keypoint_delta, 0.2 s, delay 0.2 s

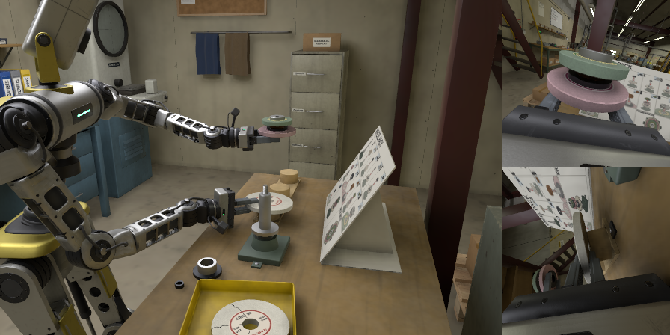R 5 488 1096, 90 6 43, -6 100 -3, 13. L 80 326 1290, 100 -4 -4, -4 0 -100, 69. Base. Camera 544, 0 32 95, 100 1 0

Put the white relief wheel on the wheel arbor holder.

R498473497499501499502476500 L499498499501497511500497491 B500500500
